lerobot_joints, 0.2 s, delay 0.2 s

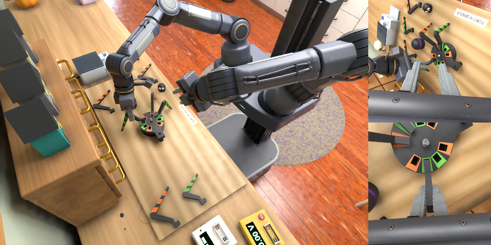R joints 8 62 43 56 -48 72 51, 656 -73 87, 10 23 -97, 36 90 25, 9. L joints 9 23 27 88 10 58 25, 515 67 259, 13 -66 -74, -23 70 -67, 30. Torso joints 513. Base. Camera 769 497 821, -31 -49 -82, -85 53 0
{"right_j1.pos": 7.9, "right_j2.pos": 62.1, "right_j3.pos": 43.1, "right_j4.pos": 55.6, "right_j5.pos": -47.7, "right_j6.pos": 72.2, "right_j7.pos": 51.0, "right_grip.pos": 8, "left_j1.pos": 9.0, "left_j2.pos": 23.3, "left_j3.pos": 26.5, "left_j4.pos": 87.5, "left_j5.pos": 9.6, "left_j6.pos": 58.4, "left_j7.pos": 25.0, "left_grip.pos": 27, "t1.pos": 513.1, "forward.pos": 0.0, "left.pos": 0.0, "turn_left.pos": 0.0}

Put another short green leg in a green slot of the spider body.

{"right_j1.pos": 8.3, "right_j2.pos": 62.1, "right_j3.pos": 43.0, "right_j4.pos": 56.0, "right_j5.pos": -47.7, "right_j6.pos": 71.8, "right_j7.pos": 50.9, "right_grip.pos": 0, "left_j1.pos": 9.0, "left_j2.pos": 23.3, "left_j3.pos": 26.5, "left_j4.pos": 87.5, "left_j5.pos": 9.6, "left_j6.pos": 58.4, "left_j7.pos": 25.0, "left_grip.pos": 27, "t1.pos": 513.1, "forward.pos": -0.2, "left.pos": -0.1, "turn_left.pos": 0.0}
